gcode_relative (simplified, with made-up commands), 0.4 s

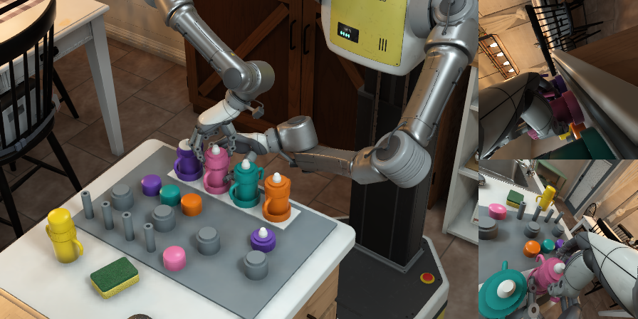R 551 -156 118, 1 1 -100, 72 -69 0, 51, tips 13 15 134, 26 82 136, 7 81 135, -11 46 60. L 544 -154 54, 94 -12 -32, 13 99 0, 50, tips 13 -17 134, 24 -83 135, 6 -84 135, -12 -83 131. Base. Camera 1700 909 1366, -59 -51 -63, -63 77 -3

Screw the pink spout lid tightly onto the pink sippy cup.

T1 G91 G1 X-1.0 Y0.8 Z-1.1 A-0.3 B-0.1 C-45.5 S35.6
T1 M100 (thumb) 1.9 20.1 -7.2
T1 M100 (index) -0.8 -8.8 -3.0
T1 M100 (middle) 0.1 -8.6 -3.9
T2 G91 G1 X0.0 Y0.0 Z0.0 A0.0 B0.0 C0.0 S34.5
